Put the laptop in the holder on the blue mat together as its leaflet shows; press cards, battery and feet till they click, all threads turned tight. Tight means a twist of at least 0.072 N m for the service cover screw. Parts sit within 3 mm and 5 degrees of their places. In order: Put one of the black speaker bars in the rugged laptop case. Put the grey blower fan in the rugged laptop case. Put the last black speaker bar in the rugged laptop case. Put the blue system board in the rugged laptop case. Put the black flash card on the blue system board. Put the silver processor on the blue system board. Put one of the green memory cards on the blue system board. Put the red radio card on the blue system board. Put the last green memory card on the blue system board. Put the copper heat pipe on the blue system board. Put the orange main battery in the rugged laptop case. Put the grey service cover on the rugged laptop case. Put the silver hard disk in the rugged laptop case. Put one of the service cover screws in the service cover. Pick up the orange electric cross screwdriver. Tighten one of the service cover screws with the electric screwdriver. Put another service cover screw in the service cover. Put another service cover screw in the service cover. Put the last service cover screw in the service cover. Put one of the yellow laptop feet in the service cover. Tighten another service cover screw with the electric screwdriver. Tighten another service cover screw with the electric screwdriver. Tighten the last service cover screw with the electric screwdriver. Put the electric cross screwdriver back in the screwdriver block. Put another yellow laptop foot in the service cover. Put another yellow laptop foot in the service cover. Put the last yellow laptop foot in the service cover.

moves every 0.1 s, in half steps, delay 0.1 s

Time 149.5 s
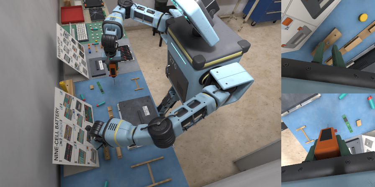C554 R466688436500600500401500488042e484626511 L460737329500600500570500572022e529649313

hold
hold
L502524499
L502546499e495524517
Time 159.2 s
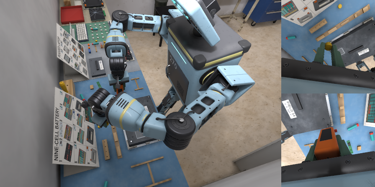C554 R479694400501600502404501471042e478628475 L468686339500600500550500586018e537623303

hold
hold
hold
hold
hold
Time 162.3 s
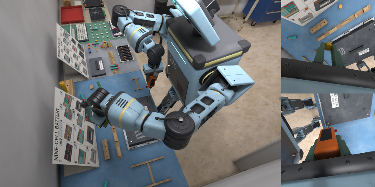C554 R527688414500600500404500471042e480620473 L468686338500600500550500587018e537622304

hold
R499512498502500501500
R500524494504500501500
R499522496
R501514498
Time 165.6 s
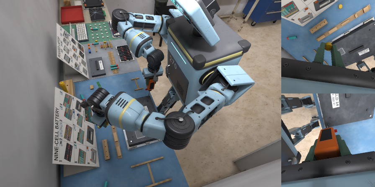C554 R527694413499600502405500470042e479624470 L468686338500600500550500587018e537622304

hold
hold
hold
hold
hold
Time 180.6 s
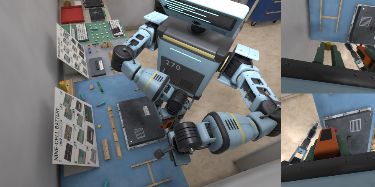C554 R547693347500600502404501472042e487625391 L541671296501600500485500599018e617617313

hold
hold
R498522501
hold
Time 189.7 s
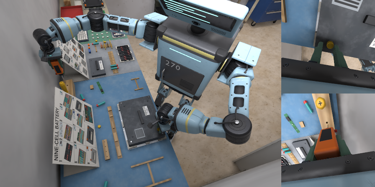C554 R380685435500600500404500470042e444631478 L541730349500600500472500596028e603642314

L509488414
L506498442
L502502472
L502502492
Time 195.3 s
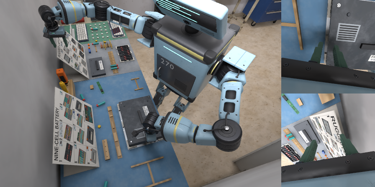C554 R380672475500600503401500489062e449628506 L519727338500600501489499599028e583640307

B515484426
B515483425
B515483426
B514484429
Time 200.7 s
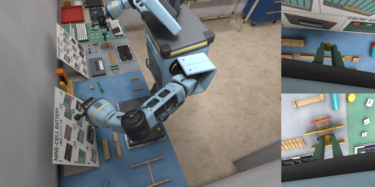C554 R432730571500600501472499596019e501640574 L446730357500600500495500600018e504642316

R542496369 L500484434500572500500e528492474
R540496368 L500492448499558502500e522494481
R542498369 L501502465500540500500
R542500370 L500502479500522500500
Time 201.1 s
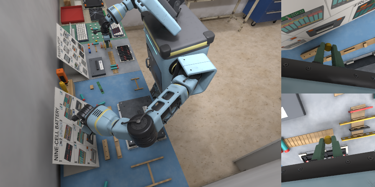C554 R441728543500600501472499596019e503640575 L447726344500600500544500590018e510640310

R540498370
R541498372498500499500
R542498370e424500460
R541498372e412500445
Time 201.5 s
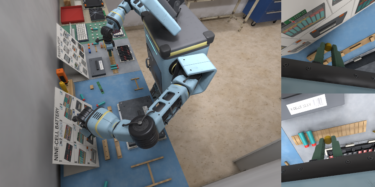C554 R450728514500600501471499596019e492641570 L447726341500600500553500585018e511640310

R539496372e406504433
R541498372e406512418
R541498372e406516404
R539498372e412518391
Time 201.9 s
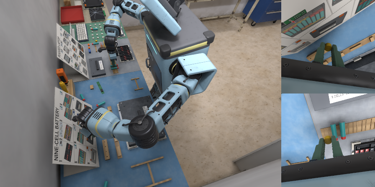C554 R459727486500600501471499596019e472642555 L447726341501600500552499585018e511640310

R541500372e421522379
R539498372e434522372
R539498372e446524365
R539498372e460524360
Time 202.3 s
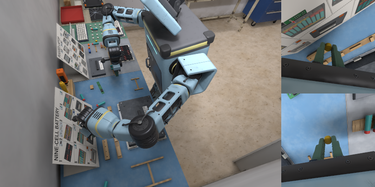C554 R468727457500600501472499596019e454646528 L447726341500600500552500585018e511640310

R539496372e474522360
R540498370e491520361
R539498372e504518364
R540498370e516516367
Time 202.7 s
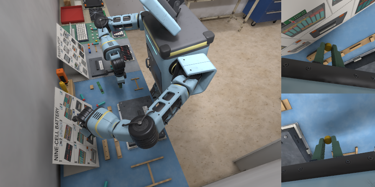C554 R477726429500600501472499596019e448651497 L447726341500600500552500585018e511640310

R539500374498500501500e526518374
R533500393e529512396
R524502420
R514504450
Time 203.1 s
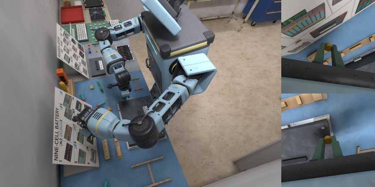C554 R485726402500600500472500596019e453655470 L447726341500600500552500585018e511640310

R507502473
R501502488
hold
hold
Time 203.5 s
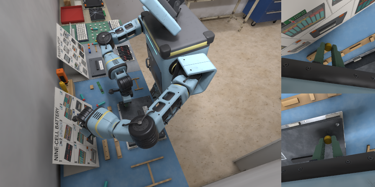C554 R488727394500600500472500596019e456656463 L447726341500600500552500585018e511640310

hold
hold
R501500502
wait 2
R491506504501500498500
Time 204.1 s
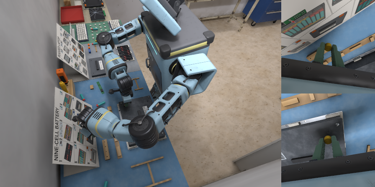C554 R488727394500600500472500596019e456656463 L447726341500600500552500585018e511640310

R484514506503500497500
R488522505
R496524501
R500518500
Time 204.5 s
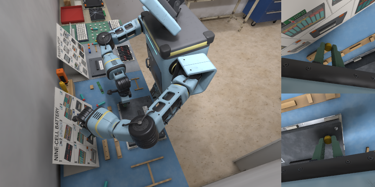C554 R485729395502600501472499596019e456657464 L447726341500600500552500585018e511640310

R500512500
R500510500
R500516500
R500522500
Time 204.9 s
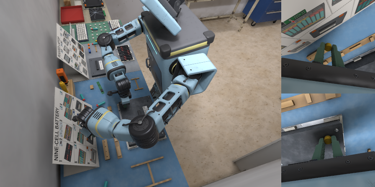C554 R486732395502600501472500596019e456659464 L447726341500600500552500585018e511640310

R498522499500500500500
R501516502
hold
hold
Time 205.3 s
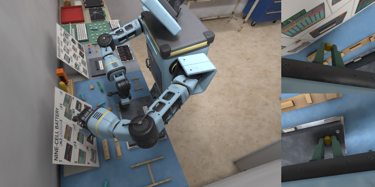C554 R485733395501600500472500596019e456660464 L447726341500600500552500585018e511640310

R501510502
R501504502501500498510
R501504502501500498509
R501502502
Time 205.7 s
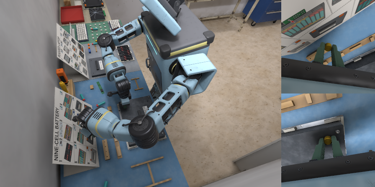C554 R485733395502600500472500596024e456660464 L447726341501600500552499585018e511640310

hold
R501500502
R501488502
R497472510500502500500
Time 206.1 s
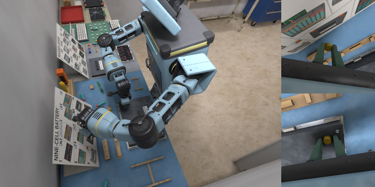C554 R486733395502600501472500596028e456660464 L447726341500600500552500585018e511640310

R484470552500514500500
R469476599500526500500
R462486622500530500500
R463494627501532498500e477484629
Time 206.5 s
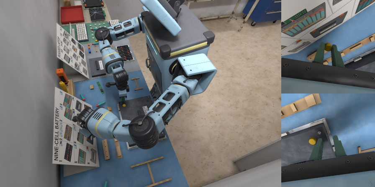C554 R481727410501600500484500599028e451656476 L447726341500600500552500585018e511640310

R462498624501532498500e489484632
R462498624501532498500e502484635
R463500627502532499500
R462500624502532501500
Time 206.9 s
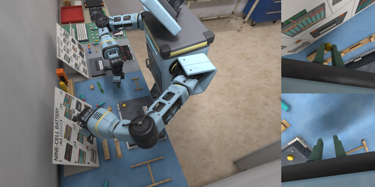C554 R472727438502600499509500600028e449653505 L447726341500600500552500585018e511640310

R462500624500532500500
R462500624500530500500e555476631
R462500624502530499500e564472621
R462500624502532499500e575476614
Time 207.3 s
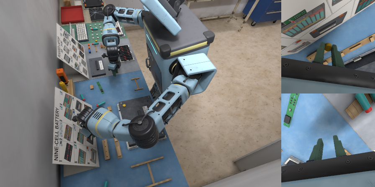C554 R463727465501600499532501595028e458649536 L447726341500600500552500585018e511640310

R466500625500532500500e585480604
R468500626500532500500e591480593
R471500627502532501500e592480579
R475500628502532501500
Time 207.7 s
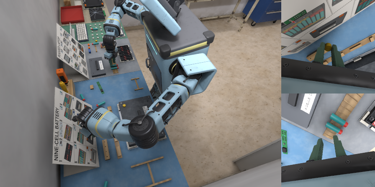C554 R456727493502600499555500584028e477644559 L447726341500600500552500585018e511640310

R477498629500532500500
R482500628500532500500
R485502629502532501500
R487500629502532501500
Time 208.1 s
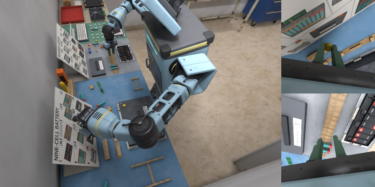C554 R451726522501600498574500568028e498641573 L447726341500600500552500585018e511640310

R489500632502532501500
R489500632502532501500
R489500630501532498500e542500512
R491500630501530498500
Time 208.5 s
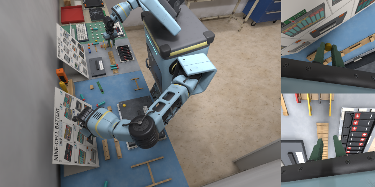C554 R449726551501600498588500548028e512638577 L447726341500600500552500585018e511640310

R489500632502530501500
R493502633502532501500
R489500632502532501500
R489500630502532501500
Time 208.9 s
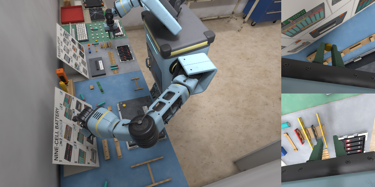C554 R447726580501600497597500525028e516638578 L447726341500600500552500585018e511640310

R490500620502528501500
R492502606502524499500
R494504573502518499500
R496504538502510501500
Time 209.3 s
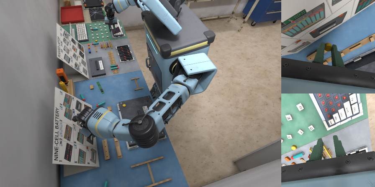C554 R445726605501600497600499505028e509639577 L447726341500600500552500585018e511640310

R498502516
hold
hold
hold
hold
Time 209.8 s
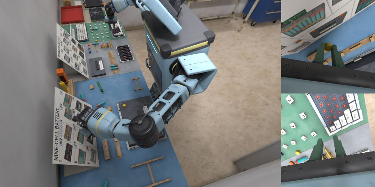C554 R445727608500600498600500502028e506639576 L447726341500600500552500585018e511640310

B499500501
B496497509
B490490524
B482483540
B476477553
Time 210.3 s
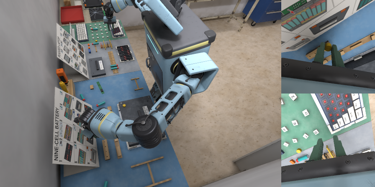C554 R440726606500600498600500506028e503639576 L451726339501600501550499587018e517640311

B473474562
B472472566
B472472565
B474475560
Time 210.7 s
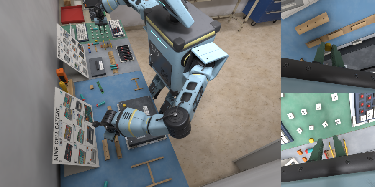C554 R419727598501600498597500524028e486639579 L478726337500600500533500594018e547640321

B479480549
B485485535
B492492519
hold
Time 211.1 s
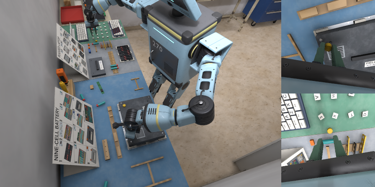C554 R403727588501600498592500538028e471639579 L501726340500600500518500598018e572640333

hold
hold
hold
hold
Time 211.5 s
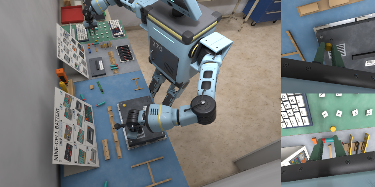C554 R401727586501600498592500539028e470639579 L502726339500600501517499599018e573640334

hold
hold
hold
R510532513502510501510 L492510511500508500500
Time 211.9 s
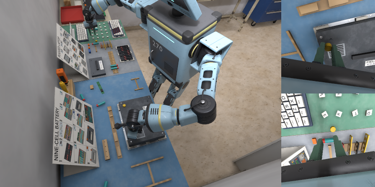C554 R401727587501600498592500539028e470639579 L502726339500600500517500599018e573640334

R519560522503520502500 L486518519500514500500
R516550519503516500500 L489514514498510499500
R507524510500508500500
R505508504500504500500 L500500500
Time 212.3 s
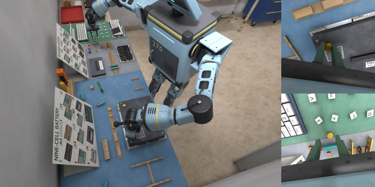C554 R404736590500600500595500530038e469641578 L500729342501600500524500597018e570641335

R502502501
hold
hold
R504514495502500501492 L503518500
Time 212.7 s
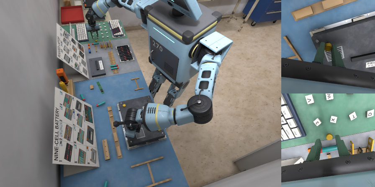C554 R404737590500600500596500528038e468641577 L500729342501600500524500597018e570641335

R508530489 L506534499
R506540492 L504530498
R501540498 L500514497
R499526502 L498510499
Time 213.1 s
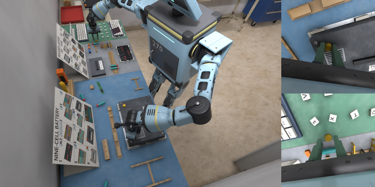C554 R405742589500600500596500528030e466642576 L500734342501600500524500597018e570644336

R500508500500498500470 L500512500
L500514500
R500500500500500500500 L500520500
hold
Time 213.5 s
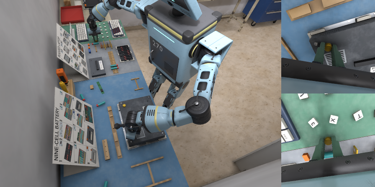C554 R405746589500600500596500529019e465644574 L500735342500600500524500597018e569645336

hold
hold
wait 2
R497496498
R498484496
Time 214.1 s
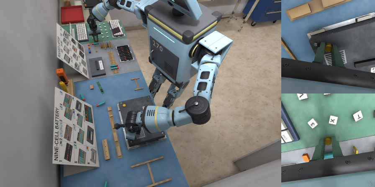C554 R405746589500600500596500529019e465644574 L500735342501600500524500597018e569645336

R500472497
R498478499
hold
hold
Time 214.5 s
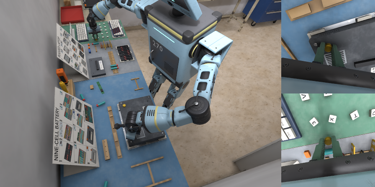C554 R406742589500600500596500529019e467642576 L500735342501600500524500597018e569645336

hold
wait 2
R497500498
hold
hold
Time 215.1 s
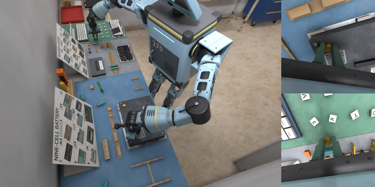C554 R405742589500600500596500529019e467642576 L500735342501600500524500597018e569645336

hold
R507464470498498499500 L500510500
R515430441498494499500 L500504500500500500510
R526434412499488502500
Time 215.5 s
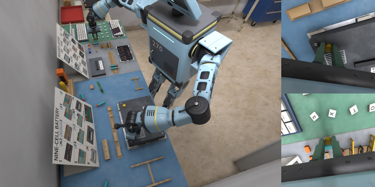C554 R406737585500600500595500530019e469641578 L500735342501600500524500597019e569645336

R536458389500484500500 L500502500
R540478377500484500500e522494514
R541492373498484499500e503504502 L500500500
R541498373498484499500
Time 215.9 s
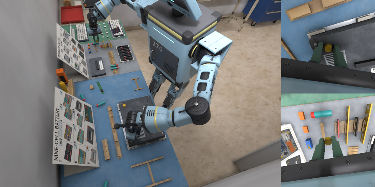C554 R414728561499600501591501541019e478637585 L500736342501600500524500597028e569645336

R542498374498484499500
R544500375498482499500
R542500374498482499500 L500498500
R542500374498484499500 L500484500
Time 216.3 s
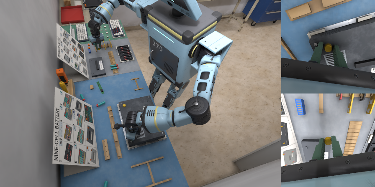C554 R423728533499600500585501552019e474638582 L500736342501600500524500597028e569645336

R541498376498484499500 L508472503
R541498376501484498500 L547468518e545470484
R542498374500484500500 L589472535500500500540e579466475
R544498375498482499500e436514422 L612480544502500501540e595476477
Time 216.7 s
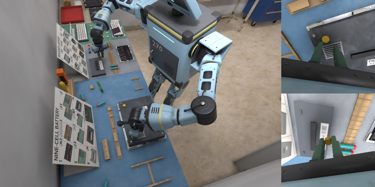C554 R432727505500600500578500562019e462641572 L507729344500600499524500597028e574641334

R543498377498482499500e438512410 L615488547501500498540e598488484
R538496376500484500500e442514401 L606492542501500498538e589492492
R541500376500484500500e446516392 L591498536
R543502377500484500500e456516386 L564502525
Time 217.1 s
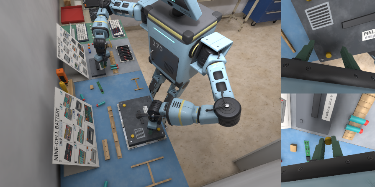C554 R442727477500600500569500572019e449644552 L531726353500600500524500597078e595638330

R544498378500484500500e465516383 L535504514
R555498381500482500500e475514381 L514502505
R564500388500482500500e485516381
R576498397497482500500e496514386
